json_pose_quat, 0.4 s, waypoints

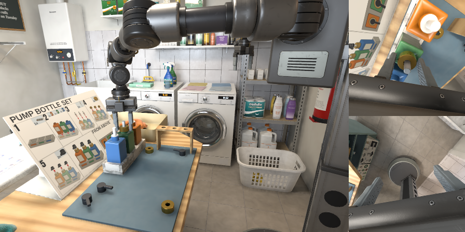R 370 -349 332, 0 0 -100, -42 -91 0, 110. L 607 362 149, -1 2 -100, -82 -57 0, 45. Base. Camera -2 883 453, 54 -78 -32, -82 -57 -1
{"right": {"position": [0.370, -0.349, 0.332], "rotation": [0.002, 0.976, -0.217, -0.002], "gripper": 0.110}, "left": {"position": [0.607, 0.362, 0.149], "rotation": [0.007, -0.885, 0.465, 0.010], "gripper": 0.045}, "base": [0.000, 0.000, 0.000]}

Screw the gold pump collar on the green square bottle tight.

{"right": {"position": [0.369, -0.350, 0.331]}, "left": {"position": [0.608, 0.362, 0.149], "rotation": [0.010, -0.985, 0.174, 0.008], "gripper": 0.026}}
